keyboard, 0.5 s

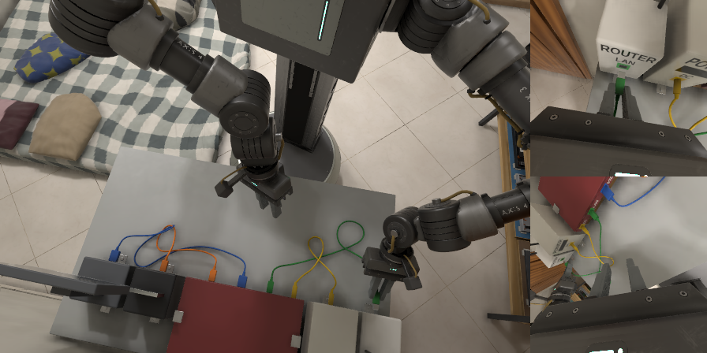R 11 697 184, 14 93 -35, -71 34 61, 29. L 271 831 5, -12 77 -63, -98 -1 18, 14. Base. Camera 885, 0 94 35, 100 0 0

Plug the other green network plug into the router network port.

L> a2 r1 s13 x14
